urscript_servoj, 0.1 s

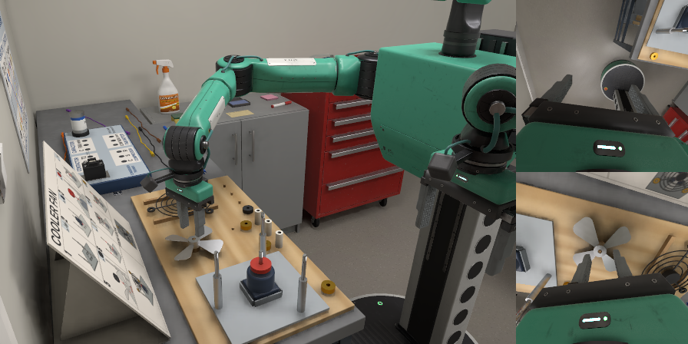R joints 92 25 -100 78 -86 81 -150, 682 -118 74, 0 0 -100, 39 -92 0, 43. L joints 112 73 -91 123 107 -103 52, 436 356 264, 0 0 -100, 0 -100 0, 110. Torso joints 626. Base. Camera 903 650 605, -41 -80 -44, -89 45 1
servoj([1.5982, 0.4301, -1.7496, 1.3587, -1.5085, 1.4111, -2.6190]) # right
rq_move(156) # right
servoj([1.9584, 1.2771, -1.5957, 2.1538, 1.8599, -1.7929, 0.9072]) # left
rq_move(0) # left
set_torso([0.626])
set_base([0.000, 0.000, 0.0000])

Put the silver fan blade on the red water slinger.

servoj([1.5967, 0.4271, -1.7498, 1.3559, -1.5085, 1.4110, -2.6182]) # right
set_base([0.000, 0.000, -0.0001])
